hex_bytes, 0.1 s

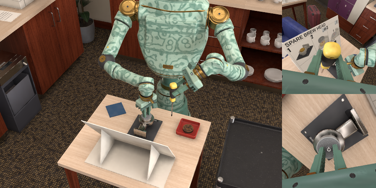R 3 1249 1243, -1 100 1, -74 0 -67, 19. L 126 944 1084, -81 56 -16, -21 -2 98, 32. Base. Camera 1342, -1 66 75, 100 2 0

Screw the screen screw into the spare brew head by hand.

8047FF8037FA7FA69BD41800800800800800800FEF800800800
